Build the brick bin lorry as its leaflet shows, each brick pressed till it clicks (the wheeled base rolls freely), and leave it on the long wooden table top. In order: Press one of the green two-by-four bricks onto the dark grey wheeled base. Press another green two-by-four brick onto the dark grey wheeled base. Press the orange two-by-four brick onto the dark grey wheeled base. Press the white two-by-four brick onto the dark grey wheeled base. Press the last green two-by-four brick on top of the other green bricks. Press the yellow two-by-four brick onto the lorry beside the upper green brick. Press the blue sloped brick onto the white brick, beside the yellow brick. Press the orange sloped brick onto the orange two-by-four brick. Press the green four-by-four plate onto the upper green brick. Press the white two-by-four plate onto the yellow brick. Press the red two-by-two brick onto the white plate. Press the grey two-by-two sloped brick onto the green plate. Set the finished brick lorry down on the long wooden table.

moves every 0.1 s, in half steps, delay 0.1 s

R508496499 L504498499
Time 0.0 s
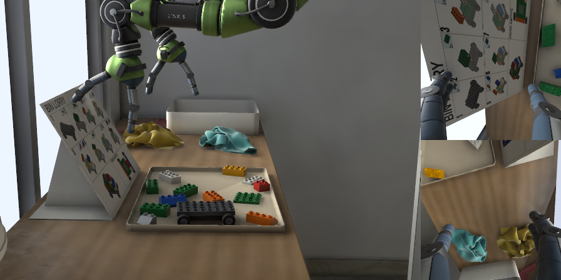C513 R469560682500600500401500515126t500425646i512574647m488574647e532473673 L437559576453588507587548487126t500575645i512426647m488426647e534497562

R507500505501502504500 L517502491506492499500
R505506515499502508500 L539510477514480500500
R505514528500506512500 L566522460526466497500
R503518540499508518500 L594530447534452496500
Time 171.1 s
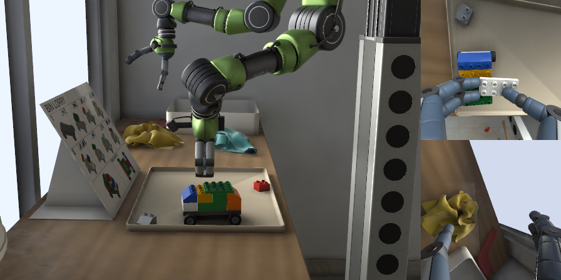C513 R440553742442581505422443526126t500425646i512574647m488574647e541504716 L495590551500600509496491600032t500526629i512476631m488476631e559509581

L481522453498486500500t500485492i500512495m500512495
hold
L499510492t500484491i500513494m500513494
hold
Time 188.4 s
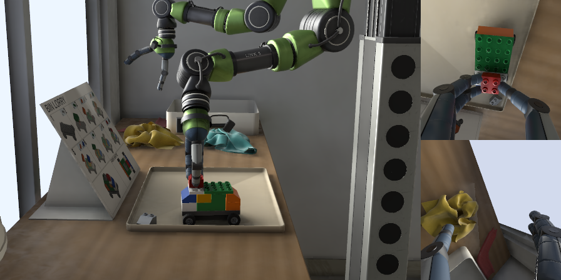C513 R440553743442581505422443526126t500425646i512574647m488574647e541504716 L492590547499600505509505401025t500520644i512478646m488478646e569511592

L502502500
hold
hold
L504508499
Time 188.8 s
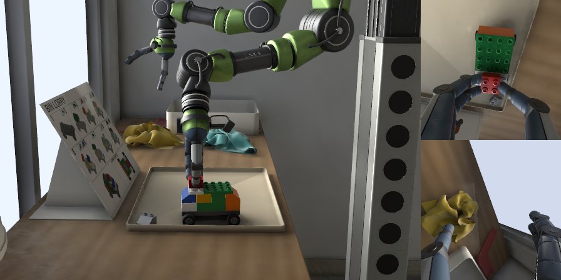C513 R440553743442581505422443526126t500425646i512574647m488574647e541504716 L492590547499600505509505401025t500520644i512478646m488478646e569511592

L504514499
L504520499
L504522499
L504520499
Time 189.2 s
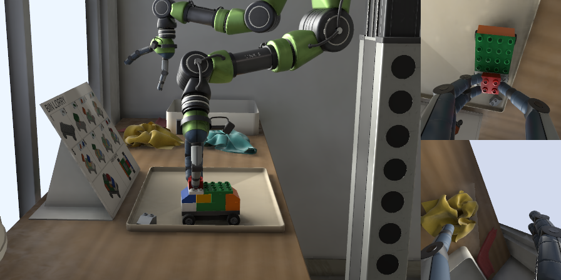C513 R440553743442581505422443526126t500425646i512574647m488574647e541504716 L491591547498600505509505401025t500520644i512478646m488478646e568511591

L504516499502500498500
L506508501t500469484i500526490m500526490
L506500501
L506498501
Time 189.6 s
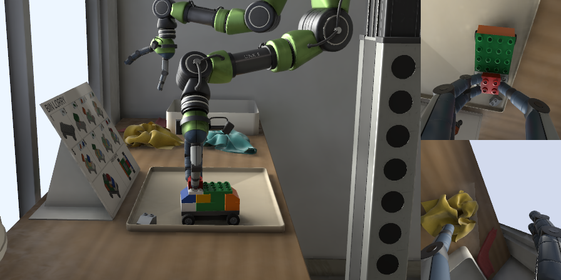C513 R440553743442581505422443526126t500425646i512574647m488574647e541504716 L491591547499600505509505401025t500520644i512478646m488478646e568511591

hold
hold
hold
hold
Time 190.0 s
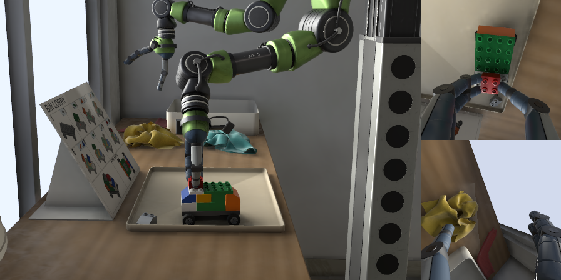C513 R440553742442581505422443526126t500425646i512574647m488574647e541504716 L492591547500600505509505401025t500520644i512478646m488478646e568511591

L502500500
hold
Lt500481492i500517495m500517495
L502498500t500497499i500503499m500503499
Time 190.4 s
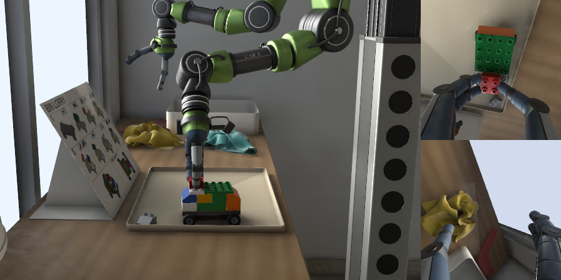C513 R440553742442581505422443526126t500425646i512574647m488574647e541504716 L492591547500600505509505401025t500520644i512478647m488477646e568511591

L502496500t500501500i500499500m500499500
L502494500t500502500i500498500m500498500
L500486500500496500500t500503500i500497500m500497500
L498468500500488500500t500506500i500494500m500494500
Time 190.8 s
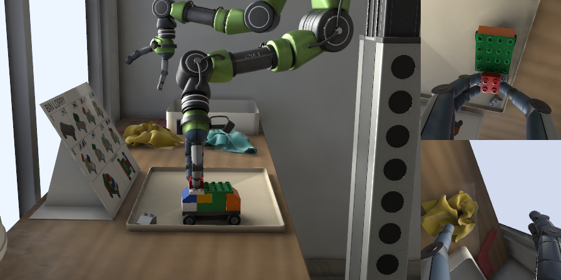C513 R440553742442581505422443526126t500425646i512574647m488574647e541504716 L492590547500600505510505401031t500523645i512475647m488475647e568511591

L496458499500472500500t500508501
L491458496500448498500t500506501m500497500
L485470495499426496500
L481482493499408496500
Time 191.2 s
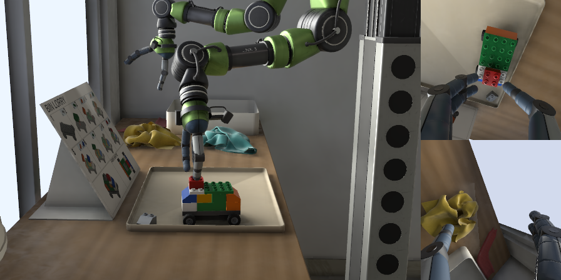C513 R440553743442581505422443526126t500425646i512574647m488574647e541504716 L490584547499600505532505405043t500530645i512470647m488470647e565511590

L479492494499400496500t500501500
L479496494498396498500
L481498493498394502500
L481498493497394509500
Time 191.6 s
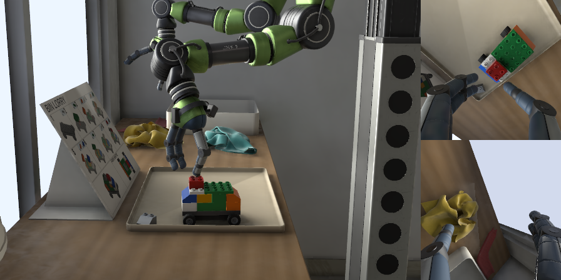C513 R440553742442581505422443526126t500425646i512574647m488574647e541504716 L487584546497600503577504436044t500531645i512470647m488470647e554509586

L483498495498396513500
L483498495499396516500
L482498493501396516500
L481498493503396518500
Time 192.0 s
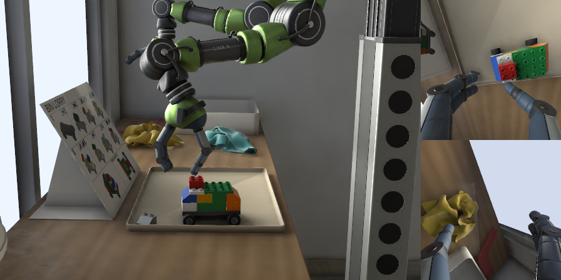C513 R440553742442581505422443526126t500425646i512574647m488574647e541504716 L483584545488599498599511487044t500531645i512470647m488470647e550507583

L481498493507396515500
L481498493510396512500
L481498493515396505500
L479498494518396499500
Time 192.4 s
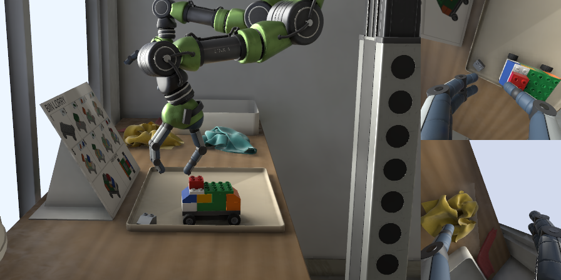C513 R440553742442581505422443526126t500425646i512574647m488574647e541504716 L480584544484598494589517542044t500531645i512470647m488470647e548506579

L479498494519396495500
L479498494520396488500
L479498494520396486500
L479498494518396485500
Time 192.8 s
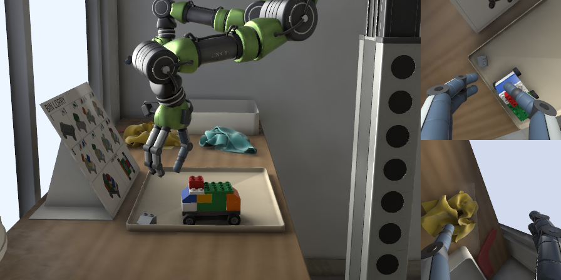C513 R440553742442581505422443526126t500425646i512574647m488574647e541504716 L476584543491600497552507585044t500531645i512470647m488470647e543503574

L479498494514396487500
L479498494510396490500
L481496493507394493500
L481498495505394495500
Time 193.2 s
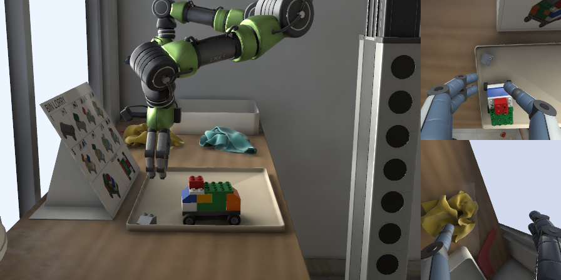C513 R440553742442581505422443526126t500425646i512574647m488574647e541504716 L472584542499600500499500600044t500531645i512470647m488470647e542502571

L481498495502394498500
L479498496500394498500
L479500496500394500500
L479504496500394500500
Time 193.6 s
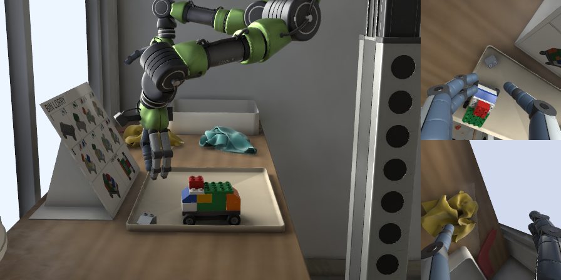C513 R440553742442581505422443526126t500425646i512574647m488574647e541504716 L469584541501600500444500583044t500531645i512470647m488470647e547505574

L481524497498402502500
L485558497498422502500
L489586498498448502500
L496592499498472502500
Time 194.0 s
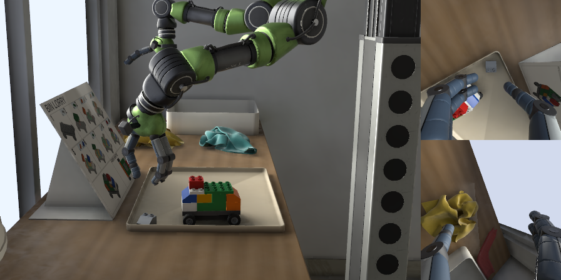C513 R440553742442581505422443526126t500425646i512574647m488574647e541504716 L466591540500600501413500549044t500531645i512470647m488470647e549506577

L500576500498488500500
hold
L504520501
hold
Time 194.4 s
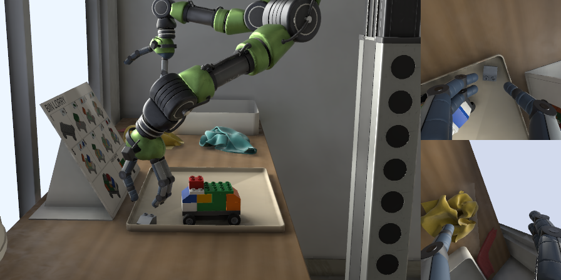C513 R440553742442581505422443526126t500425646i512574647m488574647e541504716 L465600540500600500410500544044t500531645i512470647m488470647e546505575

hold
hold
hold
L502514500t500499500i500501500m500501500
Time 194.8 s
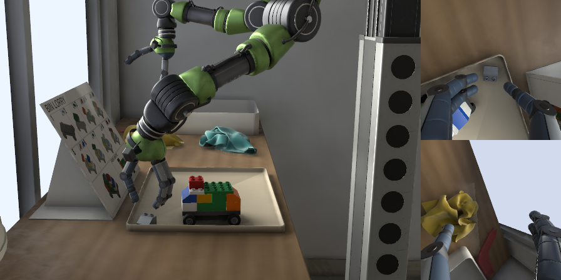C513 R440553742442581505422443526126t500425646i512574647m488574647e541504716 L466600540500600500410500544044t500531645i512470647m488470647e546505575

L502530500
L504540499
L504542499
L502536500
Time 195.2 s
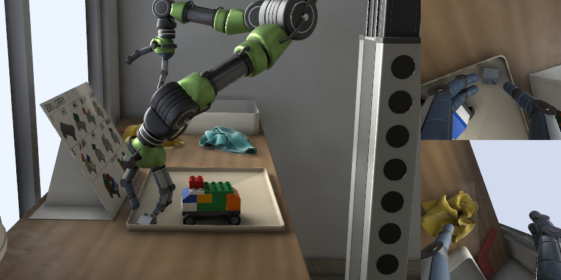C513 R440553742442581505422443526126t500425646i512574647m488574647e541504716 L466606540500600500410500544042t500530645i512471647m488471647e542503572

L502530502
hold
hold
hold
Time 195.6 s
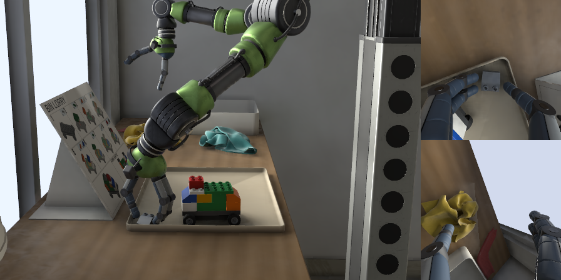C513 R440553742442581505422443526126t500425646i512574647m488574647e541504716 L466610540500600500410500545042t500530645i512471647m488471647e539501570

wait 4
L504498501
hold
hold
hold
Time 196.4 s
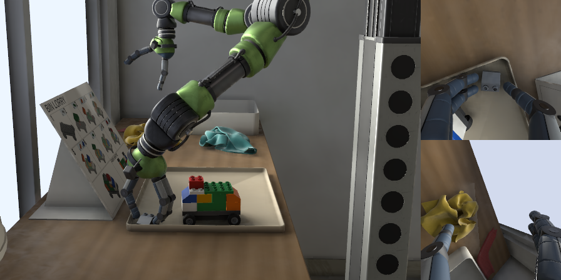C513 R440553742442581505422443526126t500425646i512574647m488574647e541504716 L466610540500600500410500545042t500530645i512471647m488471647e539501570

hold
Lt500492500i500509500m500508500
Lt500488500i500513500m500512500
Lt500488500i500513500m500512500
Lt500497499i500503499m500503499
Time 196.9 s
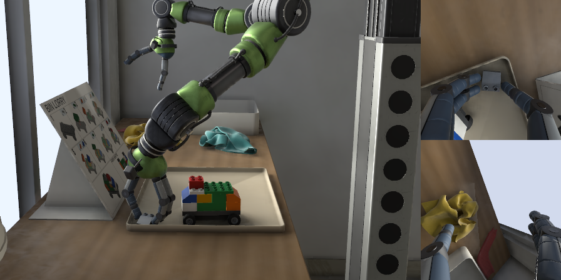C513 R440553742442581505422443526126t500425646i512574647m488574647e541504716 L466610540500600500410500544028t500523646i512478647m488478647e539501570

Lt500486494i500511495m500511496
Lt500473487i500520491m500520492
Lt500468483i500525489m500525489
Lt500470484
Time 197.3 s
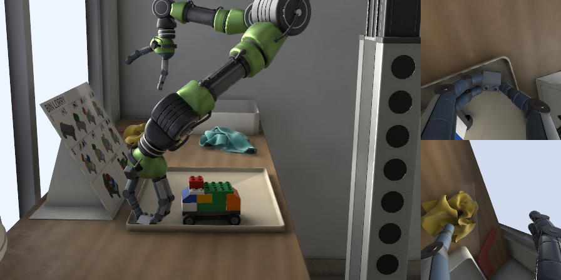C513 R440553742442581505422443526126t500425646i512574647m488574647e541504716 L466610540500600500410500544025t500521644i512479647m488479647e539501570

L502496502t500472487
L502494502t500478491i500521492m500521492
L502482502t500479492i500520493m500520493
L500462500
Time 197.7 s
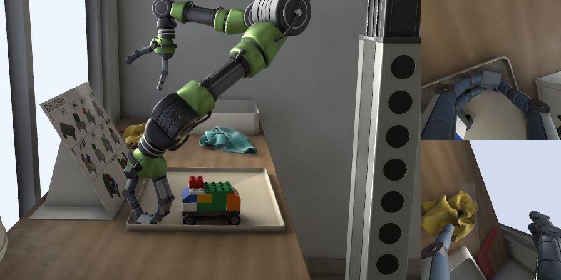C513 R440553742442581505422443526126t500425646i512574647m488574647e541504716 L466610540500600500410500544025t500521644i512479647m488479647e540502571

L500440500
L502422502
L506404501500506500500
L511388502500518500500t500475489i500522491m500522491
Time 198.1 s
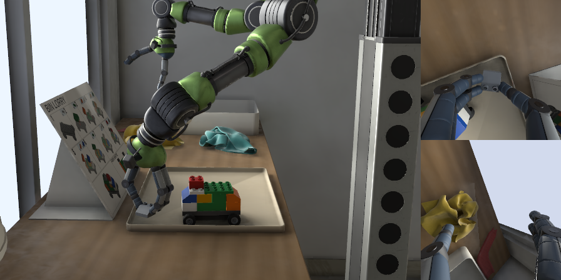C513 R440553742442581505422443526126t500425646i512574647m488574647e541504716 L466601540500600500411500545025t500521644i512479647m488479647e547505576

L517394503500540500500t500473487i500525490m500524490
L523422504502566500500t500470485i500527489m500527489
L529454505502588500500
L531476505502602500500m500527488
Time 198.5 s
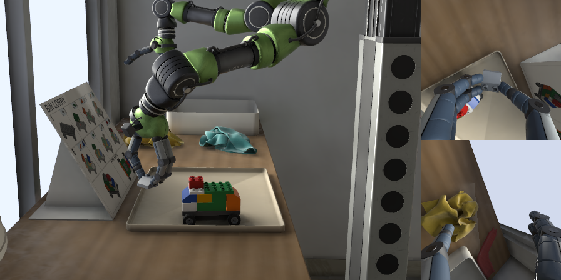C513 R440553742442581505422443526126t500425646i512574647m488574647e541504716 L468586541500600500423500563025t500520644i512479647m488479647e550507577

L534488506502606502500
L534492508500608502500
L534494508499608504500
L534494510496606509500
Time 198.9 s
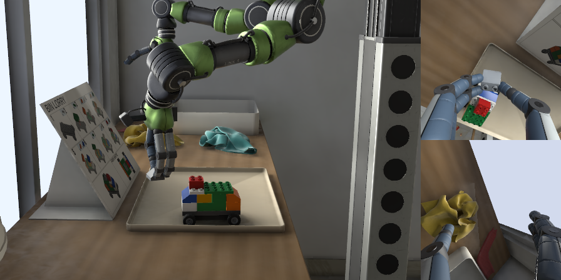C513 R440553742442581505422443526126t500425646i512574647m488574647e541504716 L473584542499600500469500595024t500520644i512479647m488479646e547505574

L534494510492606512500
L536494510488604514500
L536494510484604515500t500475489i500523491m500523491
L536494508480602514500t500480492i500520493m500519493
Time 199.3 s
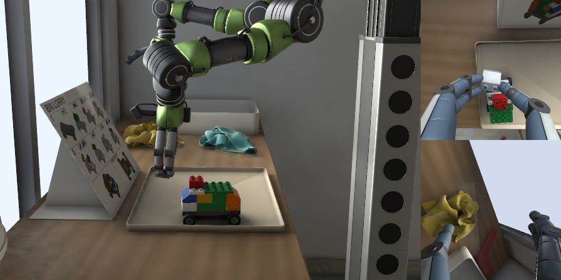C513 R440553742442581505422443526126t500425646i512574647m488574647e541504716 L478583543491600497525505597024t500520644i512479647m488479646e549506576

L536494510478604512500t500478491i500521492m500521492
L534494510475604509500
L534494510476604504500t500478491i500520492m500520492
L534494510477602498500t500476490i500522491m500522491
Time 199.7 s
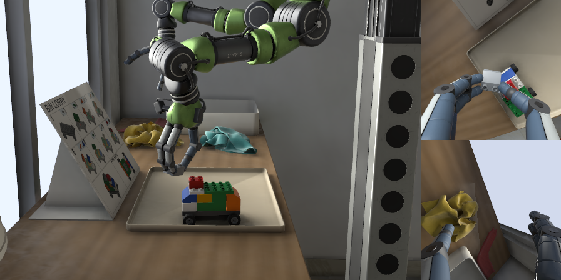C513 R440553742442581505422443526126t500425646i512574647m488574647e541504716 L483582544481598493572518567025t500521644i512479647m488479646e554508581

L534494508481602493500t500473488i500525490m500524490
L534494506483604487500t500470485i500527488m500527488
L534494506489604484500
L532494507492604479500
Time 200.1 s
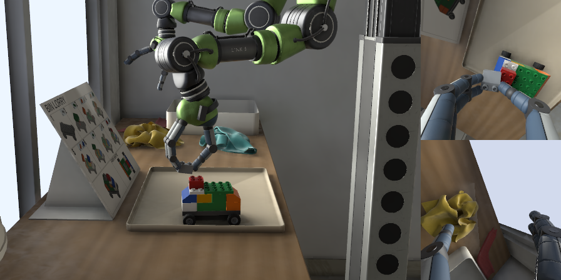C513 R440553742442581505422443526126t500425646i512574647m488574647e541504716 L488582545481598494597520516024t500520644i512479646m488479646e558509585

L534494506496604478500t500471486
L534494506498604478500
L534494506500604480500
L534494506503604483500
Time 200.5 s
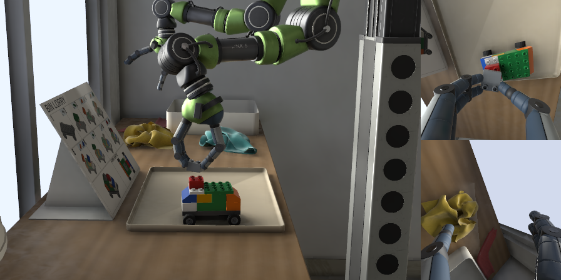C513 R440553742442581505422443526126t500425646i512574647m488574647e541504716 L493581546490599500592510461024t500520644i512479646m488480646e561510588

L534496506504606487500
L534494506503606493500i500532486m500509496
L536500506502606498500i500534485m500504499
L536508506500602502500
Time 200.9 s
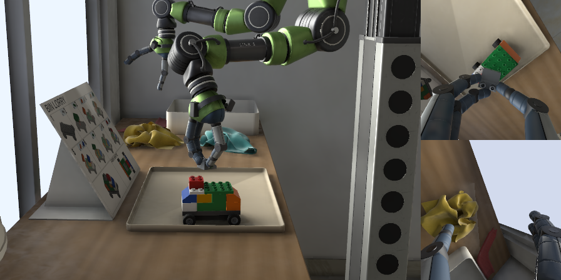C513 R440553742442581505422443526126t500425646i512574647m488574647e541504716 L498580547498600506557506418015t500517643i512477647m488493641e570511592

L532522507501588504500
L523538504499564504500
L513542504499540504500
Lt500480491i500531486m500501500
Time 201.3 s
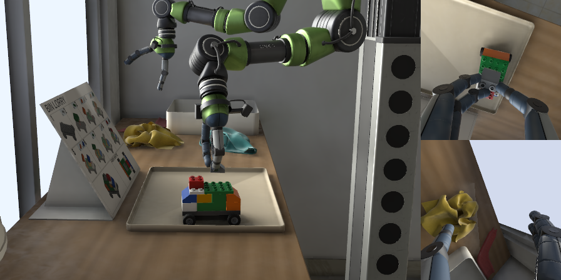C513 R440553743442581505422443526126t500425646i512574647m488574647e541504716 L503584548500600507514507401015t500516643i512476647m488493642e579511596

L502516502t500484494i500528489m500497502
hold
Li500528488
hold
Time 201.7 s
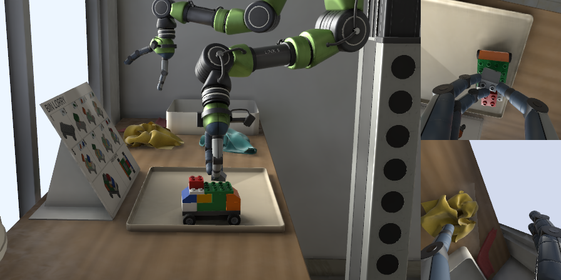C513 R440553742442581505422443526126t500425646i512574647m488574647e541504716 L503587548499600506509506401016t500517643i512476647m488492643e579511596

hold
L519496507506500501500
L537496514510500500500
L557498522516500499500
L568504528520500498500m500496502
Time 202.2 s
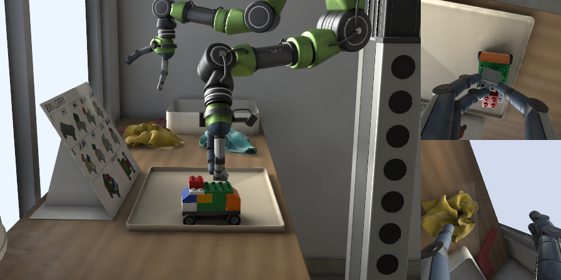C513 R440553742442581505422443526126t500425646i512574647m488574647e541504716 L506587550499600510509510401016t500517643i512476647m488492643e583511598

L581518534524500500500
L588538535524500500500
L570570530520500500500
L546594520
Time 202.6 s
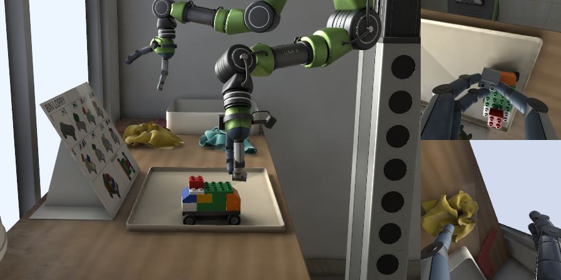C513 R440553742442581505422443526126t500425646i512574647m488574647e541504716 L518590555500598522509522403016t500517643i512476647m488492643e589510603

L522600510
L509590503t500482492i500530486m500497501
L502566500t500479490i500532484m500500501
L502546500t500476488i500535483m500502500
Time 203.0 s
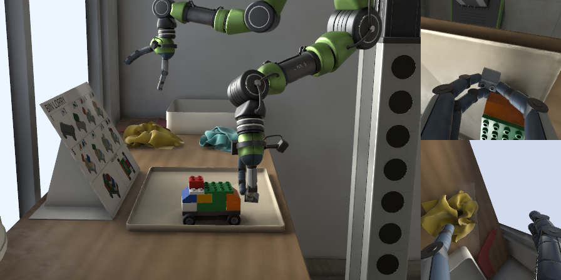C513 R440553742442581505422443526126t500425646i512574647m488574647e541504716 L522605557500597526509526404016t500517643i512476647m488491643e586510601

L504528499t500475487i500536482m500503499
L502518500t500480491i500532485m500498501
L502510500t500484494i500529487m500495502
hold
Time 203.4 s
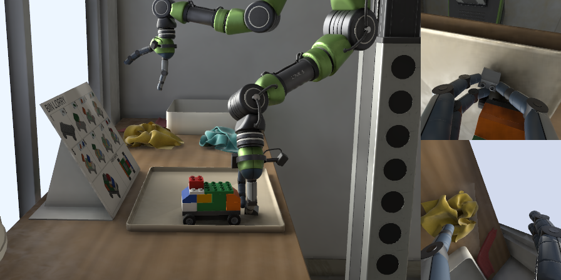C513 R440553742442581505422443526126t500425646i512574647m488574647e541504716 L522610557499597525509525404016t500516643i512476647m488491643e585511600

Li500530487
Lt500481492i500533485m500499501
Lt500479490i500535483m500502500
Lt500476488i500537482m500505499
Lt500482492i500529488m500503499
Lt500494498i500511497m500501500
L502500500t500501500i500499500m500499500
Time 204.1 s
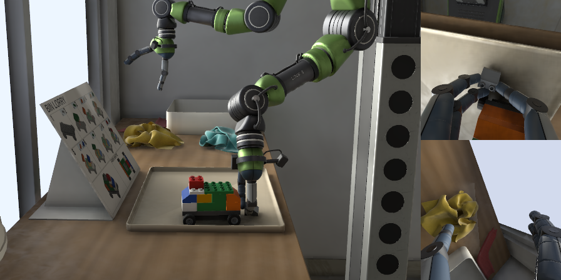C513 R440553743442581505422443526126t500425646i512574647m488574647e541504716 L522610557499597525509525404016t500516643i512475647m488491644e585511600

L502498500t500502500i500498500m500497500
L502492500t500503500i500498500m500496500
L502472502498500500500t500504500i500497500m500495500
L502454502494502501500t500511502i500492500m500484502
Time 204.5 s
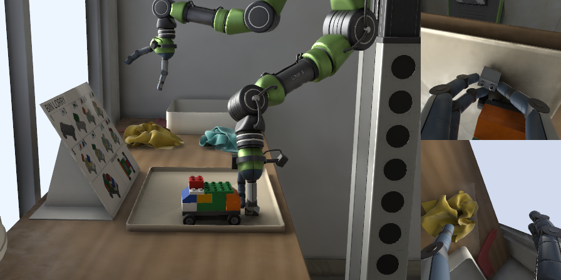C513 R440553742442581505422443526126t500425646i512574647m488574647e541504716 L522609557499597525509525404023t500520643i512472647m488487644e585511601

L505450505484506501500i500495499m500485502
L507458507474508501500t500508502i500499500m500487502
L508470509464512500500i500503500
L508478509462512501500t500502500m500496501
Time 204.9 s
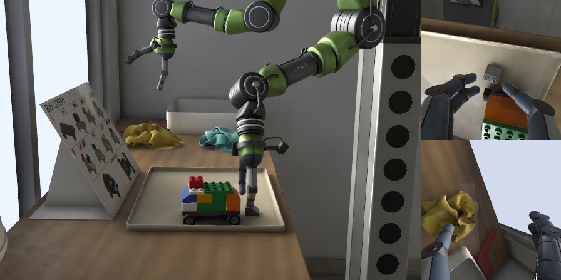C513 R440553743442581505422443526126t500425646i512574647m488574647e541504716 L522602557500599514505514401042t500529645i512468647m488472646e592509603

L505486507470510501500
L503492504t500501500
hold
hold
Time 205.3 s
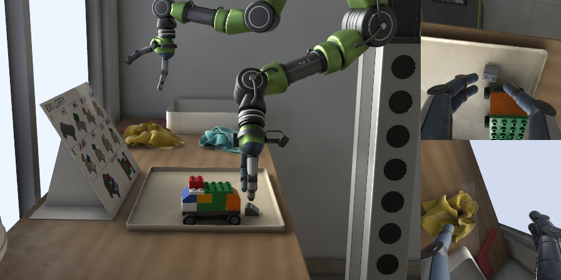C513 R440553743442581505422443526126t500425646i512574647m488574647e541504716 L523600558500600501501501400043t500531645i512470647m488470647e597508602

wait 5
L502500498
hold
hold
hold
